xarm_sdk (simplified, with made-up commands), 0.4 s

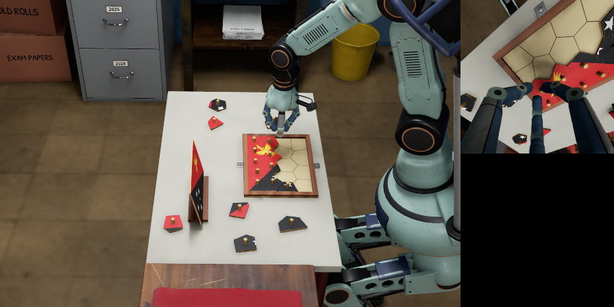R 334 -127 69, 0 1 -100, 90 44 0, 17, tips 0 -17 146, 15 8 146, -14 8 146. Base. Camera 486 1253 1178, -1 -75 -66, -100 0 1
arm.set_servo_cartesian([333.7, -126.6, 68.9, 179.8, -0.5, 116.1])
arm.set_gripper_position(103)
arm.move_thumb(0.0, -17.0, 146.1)
arm.move_index(14.5, 8.2, 146.3)
arm.move_middle(-14.0, 8.0, 146.2)
base.move(0.0, 0.0, 0.0)

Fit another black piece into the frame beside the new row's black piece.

arm.set_servo_cartesian([341.0, -214.8, 64.2, 179.8, 0.0, 97.3])
arm.set_gripper_position(104)
arm.move_thumb(0.0, -16.3, 146.1)
arm.move_index(14.6, 8.3, 146.2)
arm.move_middle(-13.8, 7.8, 146.0)
base.move(-0.2, 0.2, 0.0)
